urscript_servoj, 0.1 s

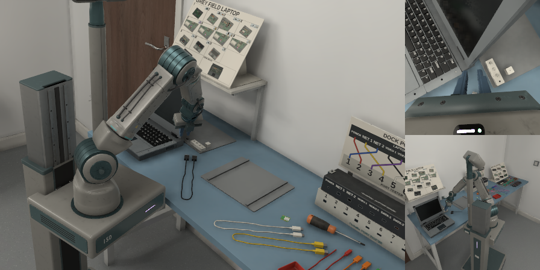R joints -61 39 36 109 -1 19 125, -9 558 85, -36 32 -88, 62 79 4, 20. Torso joints 490. Base. Camera 963 -824 1013, -47 74 -48, 82 57 8
servoj([-1.0646, 0.6851, 0.6367, 1.8974, -0.0135, 0.3288, 2.1844])
rq_move(209)
set_torso([0.490])
set_base([0.000, 0.000, 0.0000])

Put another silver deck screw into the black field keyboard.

servoj([-1.0749, 0.7156, 0.6021, 1.8278, -0.0031, 0.3647, 2.2025])
set_base([0.000, 0.000, 0.0003])
